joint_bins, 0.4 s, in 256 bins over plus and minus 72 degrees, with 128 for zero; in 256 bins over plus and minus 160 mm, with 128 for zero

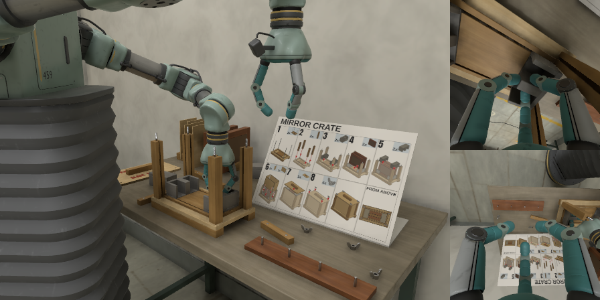R joints 101 17 -93 68 -119 115 84, 596 -93 1160, 0 0 -100, -34 94 0, 41, tips 0 -28 146, 25 14 146, -25 14 147. L joints 64 35 -88 103 -144 98 57, 451 153 883, 0 0 -100, 95 31 0, 20, tips 0 18 146, 15 -8 146, -16 -8 145. Torso joints 486. Base. Camera 508 -770 1261, -4 96 -26, 100 4 -1

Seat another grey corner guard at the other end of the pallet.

128 128 128 128 128 128 128 73 128 128 128 128 128 128 128 128 128 128 128 128 128 128 128 128 8 128 126 127 128 129 128 129 128 127 128 128 128 128
